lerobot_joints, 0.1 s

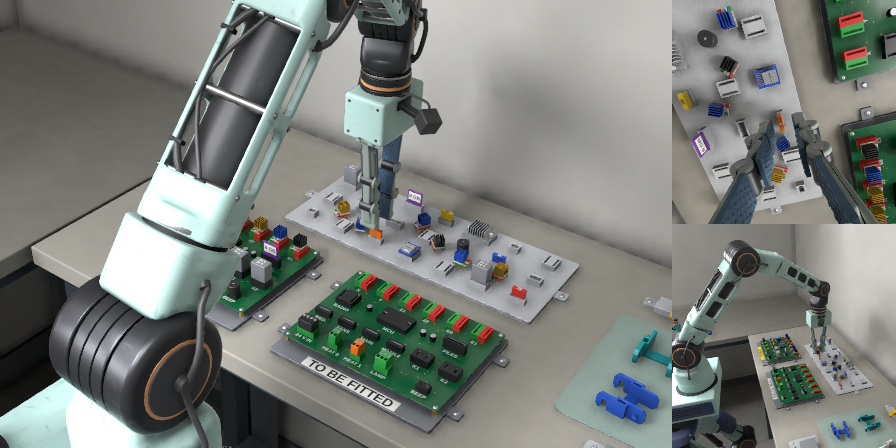R joints 2 35 21 91 -14 58 -69, 548 128 59, -1 0 -100, -100 -5 1, 22. Torso joints 313. Base. Camera -336 -493 749, 66 51 -55, 63 -78 3
{"j1.pos": 1.5, "j2.pos": 34.6, "j3.pos": 21.5, "j4.pos": 90.7, "j5.pos": -14.1, "j6.pos": 57.7, "j7.pos": -69.0, "grip.pos": 16, "t1.pos": 313.0, "forward.pos": 0.0, "left.pos": 0.0, "turn_left.pos": 0.0}

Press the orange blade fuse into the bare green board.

{"j1.pos": 1.2, "j2.pos": 35.2, "j3.pos": 21.4, "j4.pos": 90.5, "j5.pos": -14.2, "j6.pos": 56.9, "j7.pos": -68.7, "grip.pos": 16, "t1.pos": 313.1, "forward.pos": 0.1, "left.pos": -0.2, "turn_left.pos": 0.0}
